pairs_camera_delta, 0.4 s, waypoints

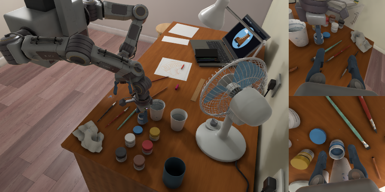R -11 87 939, -1 73 68, -46 -61 65, 54. L -103 -22 986, 7 93 -36, -100 6 -4, 60. Base. Camera 749, 1 -73 -68

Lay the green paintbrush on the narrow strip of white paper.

R: position x=-16 y=-33 z=-55 rotation rx=+0.7 ry=+13.6 rz=+8.8 | L: position x=+29 y=+18 z=-4 rotation rx=+18.1 ry=+16.0 rz=+11.3 grip=-34 | base forward=+0 left=+1 turn_left=+0.0
